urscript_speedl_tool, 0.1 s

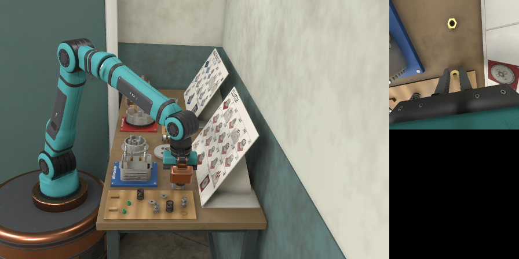R -4 762 1136, -1 100 0, 100 1 8, 21. Camera 776, 3 44 90, 100 -7 0

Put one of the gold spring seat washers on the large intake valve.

speedl(in_tool([0.006, -0.011, -0.249, 0.00, 0.00, 0.00]), a=5)
rq_move(213)
